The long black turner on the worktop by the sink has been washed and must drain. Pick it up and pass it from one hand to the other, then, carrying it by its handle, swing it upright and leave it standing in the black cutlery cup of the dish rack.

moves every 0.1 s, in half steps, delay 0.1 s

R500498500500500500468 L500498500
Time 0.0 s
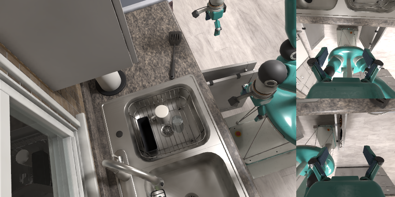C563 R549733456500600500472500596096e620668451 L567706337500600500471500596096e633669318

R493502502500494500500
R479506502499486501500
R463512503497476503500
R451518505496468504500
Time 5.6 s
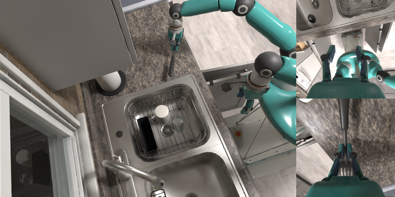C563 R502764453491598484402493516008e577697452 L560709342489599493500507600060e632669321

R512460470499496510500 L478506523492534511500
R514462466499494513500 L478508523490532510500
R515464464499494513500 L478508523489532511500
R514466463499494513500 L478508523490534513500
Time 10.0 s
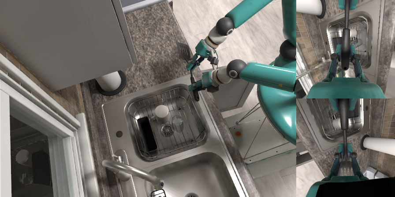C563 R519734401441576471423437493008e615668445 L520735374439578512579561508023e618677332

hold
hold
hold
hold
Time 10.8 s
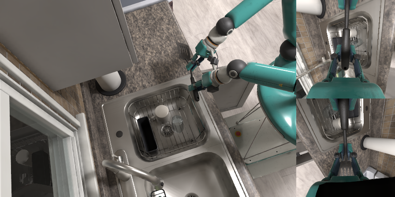C563 R519734401441576471423437493008e615668445 L520735374439578512579560508022e618677332

hold
R500498500
L501496501
hold
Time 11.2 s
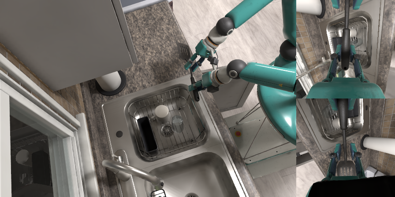C563 R518734401441576471423437493034e615668445 L521736373439579512579560508022e618677332

hold
R501498501500500500516
R511486505 L493490496497502503500
R524468512 L480482492492506506500
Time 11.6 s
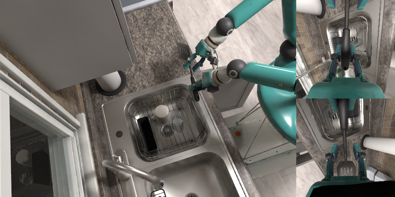C563 R519734401441576471422437493045e615668445 L520735374439578512579561507022e618677332

R540448525500502500500 L464470482485508510500
R552434542501504499500 L447458471479512516500
R543448553500508497500 L439454463475514517500
R522476555501510496500 L440456458472512517500
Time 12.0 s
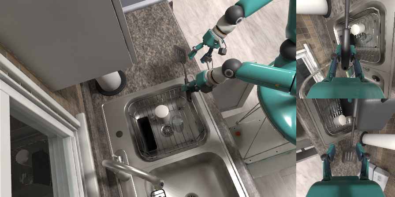C563 R528722409441576473422437496060e629666450 L510728368432574506573568490022e614681333

R505498541501508496500 L443460456469510517500
R500500520 L447462454468508516500
L451464453469508515500
R503496500500502500500 L457466453469508515500
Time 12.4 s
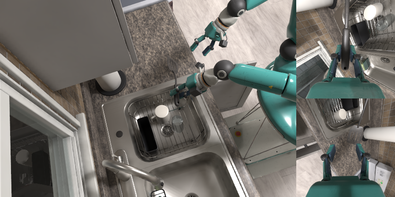C563 R529722415441577476421439498060e631666450 L499721359425567495565571471022e610684334

L461470454468506513500
L463472455466504512500
L464474457466504512500
L468474458466504512500
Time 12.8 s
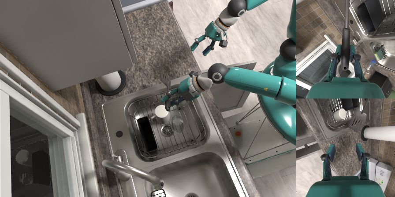C563 R529722415441577476421439499060e631666450 L489715348419556482556565449022e604690335

L473474462466504512500
L474478466465504510500
L474480472466504509500
L476482473466504509500
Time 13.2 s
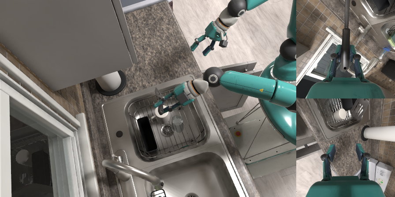C563 R529722415441577476421439499060e631666450 L484711341415545473550555433022e602693335

L477482478466504509500
L479484485466506509500
L480488492466508509500
L480490497466508506500
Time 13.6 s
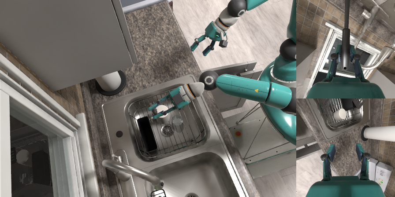C563 R529722415441577476421439499060e631666450 L478708336411532466545539419022e599697336

L480494503466508506500
L482496507466510506500
L482500513466512506500
L483506517468514505500
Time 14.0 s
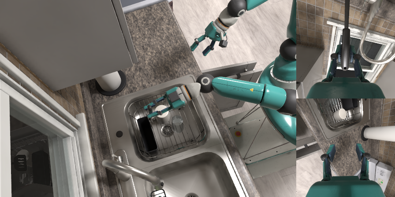C563 R529722415441577476421439499060e631666450 L474707337408519466537518409022e597700337

L488510521472514503500
L490508521479512502500
L495506514487508502500
hold
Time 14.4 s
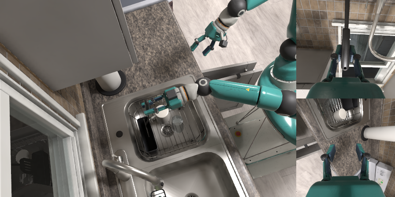C563 R529722415441577476421439499060e631666450 L471710341405511472528500404022e595702337

L501496501
hold
hold
hold
hold
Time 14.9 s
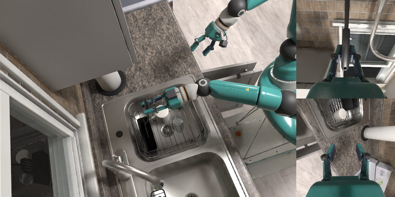C563 R529722415441577476421439499060e631666450 L471710342404510472528500404022e595702336

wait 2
L501512496499498499500
L500534492497496500500
L498560493
R500498500 L501576496
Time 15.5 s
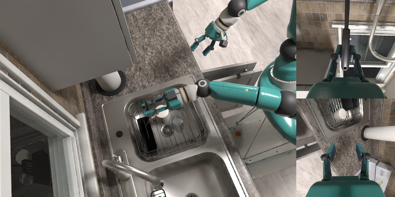C563 R529722415441577476421439499060e631666450 L471715341405510470530499404022e594704336

L504582499500500503500
L506582500499500504500
L504584501499500504500
L504582501
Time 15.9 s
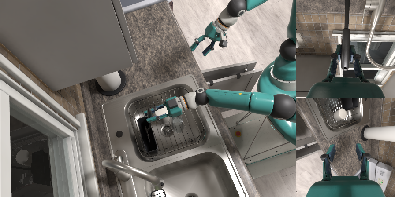C563 R529722415441577476421439499060e631666450 L471731340405508470530499404022e592707335

L504568501499500504500
L504552501
L504536501
L504522501499498501500
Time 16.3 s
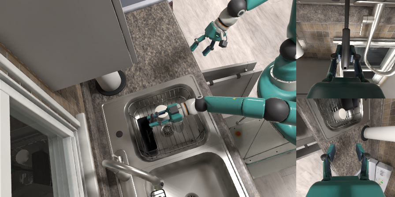C563 R529722415441577476421439499060e631666450 L472747340405505471529499404022e589714335

L503512500499500501500
L503506500
L503500500
hold
